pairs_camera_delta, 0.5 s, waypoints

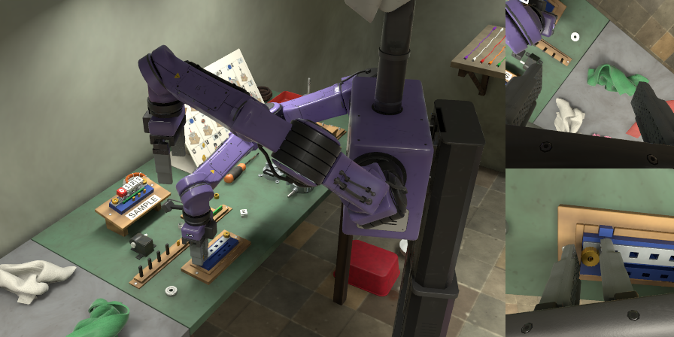R -136 226 1560, 1 83 56, 31 -53 79, 24. L -166 -10 1241, 1 83 55, -15 55 -82, 94. Base. Camera 1916, -1 -83 -55

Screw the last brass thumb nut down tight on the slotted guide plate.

R: position x=+0 y=+0 z=+0 rotation rx=-0.7 ry=-60.0 rz=-39.9 | base forward=+0 left=+0 turn_left=+0.0
